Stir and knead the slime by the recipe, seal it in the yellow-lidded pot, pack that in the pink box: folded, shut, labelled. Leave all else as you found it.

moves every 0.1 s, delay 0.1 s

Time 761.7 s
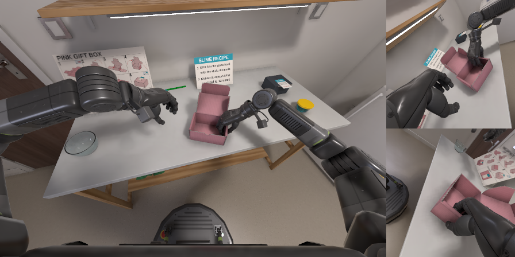C552 R539626340505600499401505511007t515546623i521567625m504567625r487564621l473565609e606588279 L472583325510599512441515421040t515481625i521426625m504425625r487425621l472423609e379557281 E500548

R536499534501488499500 L456485496495490504500
R536499534500488499500m500499500 L479492498
R534499533500488499500i500495499 L496499499499498501500
R532499531500488500500
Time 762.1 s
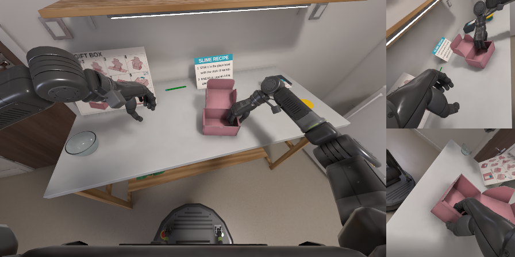C552 R556626356505600500401505491006t515546623i521567625m504567625r487564621l473565609e599582289 L457578324505600508450509414040t515481625i521426625m504425625r487425621l472423609e371552270 E500548

R528499527501490500500 L501499499
R523499522501492499500
R518498516501494499500
R511498510500496499500
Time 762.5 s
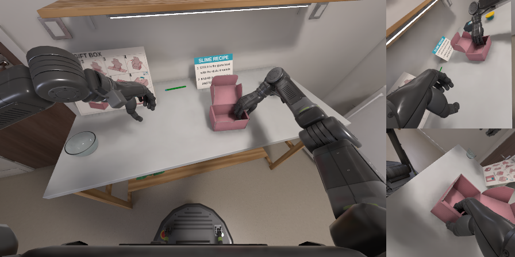C553 R566626365504600501402505479006t515546623i521567625m504567625r487564621l473565609e588575298 L457578324504600508451509414040t515481625i521426625m504425625r487425621l472423609e371552270 E500548

R506499505500498499500t501505498i500496499
Rt500504499i500497499
hold
Rt500504499
